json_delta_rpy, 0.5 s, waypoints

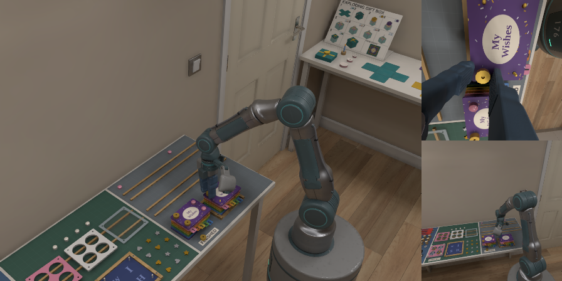R 442 -27 882, -10 8 -99, -81 57 13, 30. Base. Camera 90 1227 2148, 22 -76 -61, -95 -31 4

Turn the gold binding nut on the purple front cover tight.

{"arm": {"position": {"x": 1.1, "y": -15.4, "z": -0.2}, "rotation": {"roll": -0.5, "pitch": 0.4, "yaw": 66.5}}, "base": {"forward": 0.0, "left": -0.3, "turn_left": 0.0}}
